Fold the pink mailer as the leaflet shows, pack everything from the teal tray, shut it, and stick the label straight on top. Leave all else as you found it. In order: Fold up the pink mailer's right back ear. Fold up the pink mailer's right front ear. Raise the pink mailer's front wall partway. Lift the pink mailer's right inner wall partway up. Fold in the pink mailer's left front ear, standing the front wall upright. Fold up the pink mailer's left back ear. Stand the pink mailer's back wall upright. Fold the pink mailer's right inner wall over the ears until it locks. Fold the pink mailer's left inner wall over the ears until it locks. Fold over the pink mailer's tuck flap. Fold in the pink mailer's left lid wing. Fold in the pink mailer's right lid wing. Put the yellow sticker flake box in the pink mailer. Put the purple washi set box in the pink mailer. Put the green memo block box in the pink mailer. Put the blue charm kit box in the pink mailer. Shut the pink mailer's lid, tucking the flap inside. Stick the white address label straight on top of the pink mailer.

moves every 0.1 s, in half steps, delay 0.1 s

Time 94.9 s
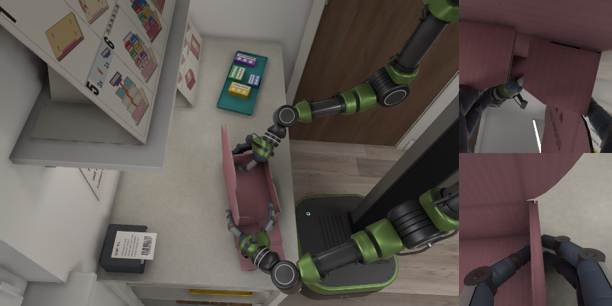C556 R521748406426566489483499599005t500491643i512513647m488513646e641687446 L532738356493524597401513489111t500565645i512436647m488436647e626682328

R502510502495500508500t500505498i500497499m500494498
R504514500497498508500t500507497i500496499
R504518500497498508500m500493498 Li500499500
R504520500499498508500t500508496i500495498m500492497
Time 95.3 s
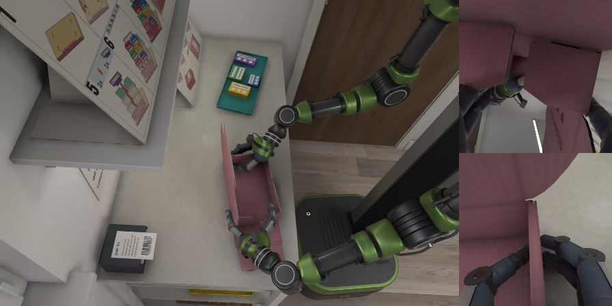C556 R521748406424564487484500599005t500491643i512513647m488513646e641686446 L532738355493524597401513489113t500566646i512436646m488436647e626682328

R504522502499500510500t500506498i500491496 Lt500498500
hold
R504522500
R504522500497498510500
